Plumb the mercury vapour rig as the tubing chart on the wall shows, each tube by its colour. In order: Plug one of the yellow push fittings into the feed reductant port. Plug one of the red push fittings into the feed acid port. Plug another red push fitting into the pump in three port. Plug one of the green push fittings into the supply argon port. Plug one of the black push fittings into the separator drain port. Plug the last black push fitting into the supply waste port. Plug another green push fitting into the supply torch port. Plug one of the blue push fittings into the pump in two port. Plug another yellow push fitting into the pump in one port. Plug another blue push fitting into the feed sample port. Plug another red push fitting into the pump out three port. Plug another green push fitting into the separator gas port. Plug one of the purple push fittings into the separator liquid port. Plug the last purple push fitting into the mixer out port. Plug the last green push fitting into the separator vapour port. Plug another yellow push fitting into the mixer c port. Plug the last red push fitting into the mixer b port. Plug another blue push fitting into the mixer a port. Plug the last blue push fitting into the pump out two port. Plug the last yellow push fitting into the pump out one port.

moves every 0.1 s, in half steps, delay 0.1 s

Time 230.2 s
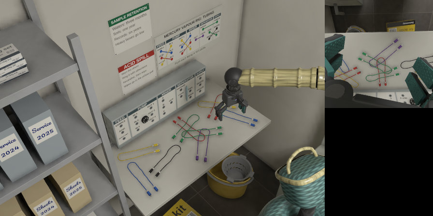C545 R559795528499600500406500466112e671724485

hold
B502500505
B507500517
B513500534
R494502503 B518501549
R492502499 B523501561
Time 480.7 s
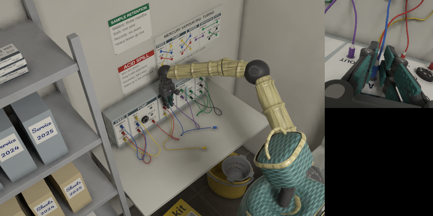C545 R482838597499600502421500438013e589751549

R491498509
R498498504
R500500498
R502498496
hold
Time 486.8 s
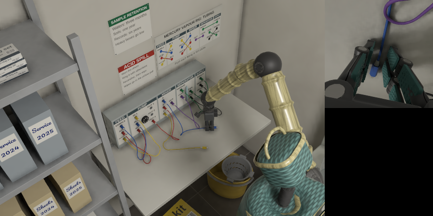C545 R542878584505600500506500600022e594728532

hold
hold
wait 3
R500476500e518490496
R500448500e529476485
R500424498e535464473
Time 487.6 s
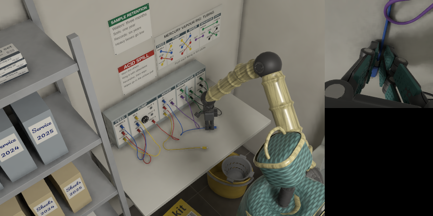C545 R542877584505600500505500600013e596727532

R498412496e535460467
R493408493500496500500e535460465
R487414487500490500500e531464465
R478436474500478500500
R467458461500466498500
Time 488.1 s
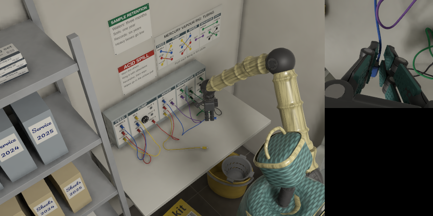C545 R540855582505600500502500600013e605717523

R462476454498462498500
R462484454498462500500e504496496
R464486457500462500500e508496499
R464484457500462500500
R463486459498462500500
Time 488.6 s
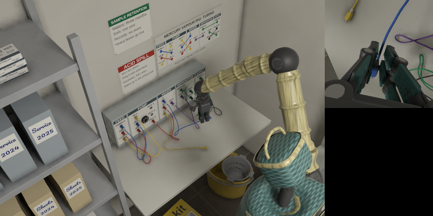C545 R531847571505600502469500595013e606714519

R463488463498462500500
R463492469500462502500
R462494473500462502500e499508510
R460494476500462500500e499514516
R461496485500462500500e494514518
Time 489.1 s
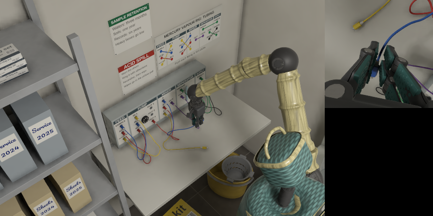C545 R521845562504600504437500578013e605714519

R461498491498462500500e490516519
R460498494500462500500e488518521
R458502498500462502500
R456504502500462502500
R455504508500462500500
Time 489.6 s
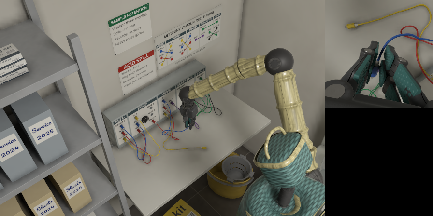C545 R510844560503600505414500551013e602719525

R457506510500462500500
R457506510500462502500e485532529
R457506510500462502500e485532529
R457504512500462500500e484532527
R457504512502462500500e482532526
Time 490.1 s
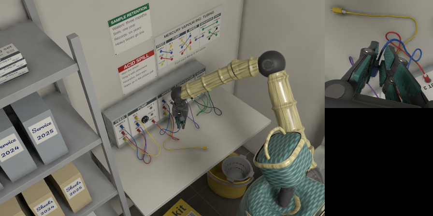C545 R498846562501600505402500518013e597727532

R457506512502462500500
R459506514500462502500
R456504516500460502500
R456506516500462502500
R456504516500462500500
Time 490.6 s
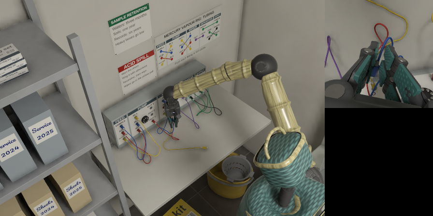C545 R487847567499600506402500482013e592735538

R456504516502462500500e478536522
R456506516502462502500e480538522
R456508520500462502500
R451510530500468502500
R451512536500476502500
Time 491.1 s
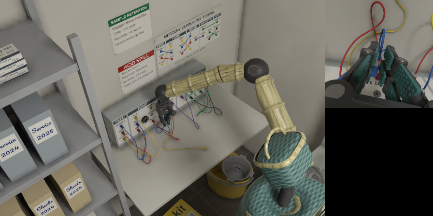C545 R475848572497600505414500448013e585745544

R459514535502486500500
R473512528502494500500
R487504515
hold
hold
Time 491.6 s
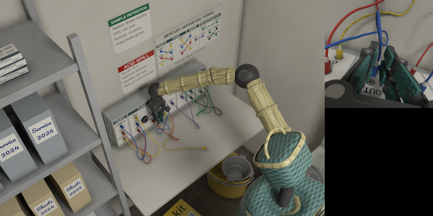C545 R466851580496600505421500438013e577753546

hold
R493500505e499510506
R489500511
R489502513500502502500
R491500509502500502500
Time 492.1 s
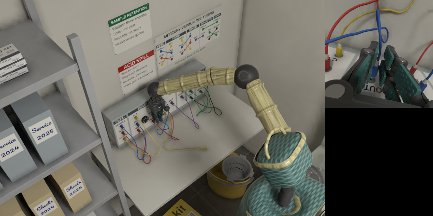C545 R465851581496600505421500438013e577755546

R493498507504500502500
R491498509506500505500
R489496511
R489496513
R489496513
